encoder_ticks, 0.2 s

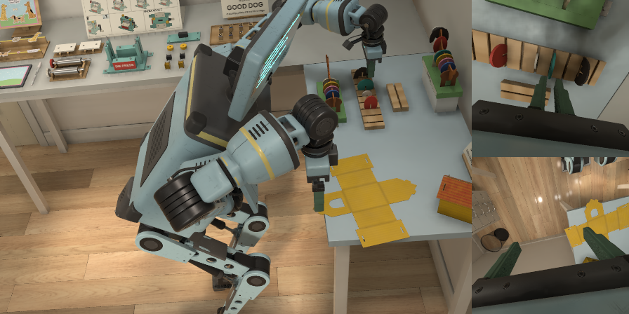R joints 49 136 20 108 -34 102 -153, 328 -354 327, 0 0 -100, 0 100 0, 110. L joints 140 54 -93 89 -82 98 -143, 568 346 92, 1 0 -100, -1 100 0, 15. Torso joints 262. Base. Camera 271 -1170 1268, -10 70 -71, 99 2 -12
2606,3598,2280,3273,1657,3213,312,110,3639,2658,993,3065,1116,3163,421,15,262,0,0,2048

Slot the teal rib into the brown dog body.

2605,3599,2281,3273,1657,3212,312,110,3619,2662,990,3075,1104,3143,425,15,262,0,0,2048
